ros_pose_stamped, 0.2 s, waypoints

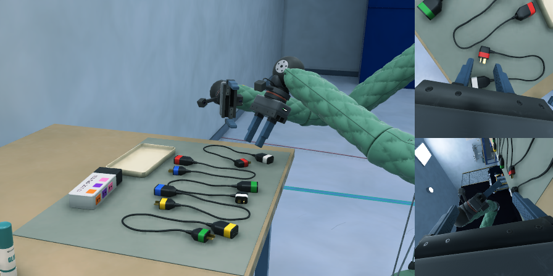R 763 376 121, -47 88 -1, 2 0 -100, 110. L 659 527 71, 32 38 -87, 76 -65 0, 42. Camera 370 1745 458, 32 -90 -29, -94 -34 2
right_pose: {position: {x: 0.7628, y: 0.3765, z: 0.1211}, orientation: {x: -0.686, y: -0.178, z: 0.163, w: 0.686}}
right_gripper: {position: 0.1100}
left_pose: {position: {x: 0.6585, y: 0.5270, z: 0.0706}, orientation: {x: -0.878, y: -0.403, z: -0.235, w: 0.109}}
left_gripper: {position: 0.0418}

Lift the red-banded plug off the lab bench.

right_pose: {position: {x: 0.7686, y: 0.3876, z: 0.1178}, orientation: {x: -0.685, y: -0.174, z: 0.172, w: 0.687}}
left_pose: {position: {x: 0.6594, y: 0.5270, z: 0.0704}, orientation: {x: -0.878, y: -0.403, z: -0.235, w: 0.108}}
